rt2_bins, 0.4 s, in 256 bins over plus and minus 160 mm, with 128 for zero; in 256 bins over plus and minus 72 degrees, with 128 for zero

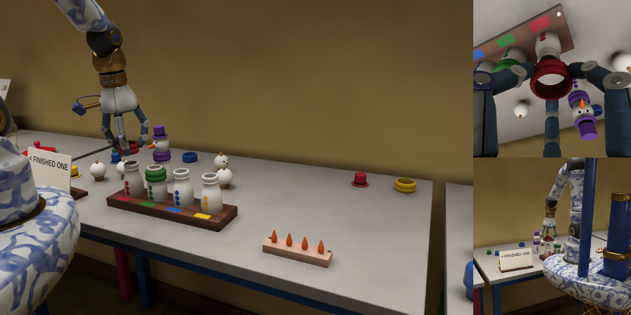R 363 -124 149, 10 -3 -99, 96 25 9, 43, tips 0 -31 146, 25 14 146, -25 14 146. Base. Camera -470 -479 392, 94 10 -31, 9 -99 -4

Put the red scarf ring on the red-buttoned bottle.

0 127 128 120 128 128 128 205 128 128 128 128 128 128 128 128 128 128 128 128
